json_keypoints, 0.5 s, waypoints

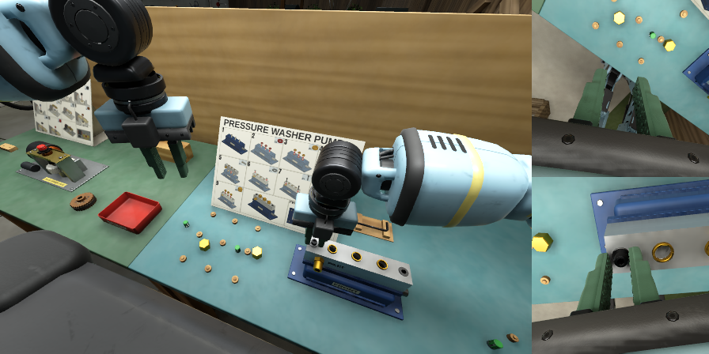R 413 3 136, 0 0 -100, 12 -99 0, 19. L 351 276 314, 0 0 -100, 42 -91 0, 28. Base. Camera 156 28 546, 69 25 -68, 34 -94 0
{"right": {"points": [412.7, 2.5, 256.2, 410.5, 22.2, 136.3, 415.2, -16.4, 136.2]}, "left": {"points": [351.5, 276.4, 434.2, 361.5, 254.4, 314.2, 341.3, 298.4, 314.2]}, "base": [0.0, 0.0, 0.000]}

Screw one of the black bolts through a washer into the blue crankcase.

{"right": {"points": [412.6, 2.4, 256.0, 395.0, 10.7, 136.1, 430.4, -5.2, 136.0]}, "left": {"points": [351.3, 276.4, 434.3, 361.5, 254.4, 314.3, 341.2, 298.3, 314.3]}, "base": [0.1, 0.0, 0.000]}
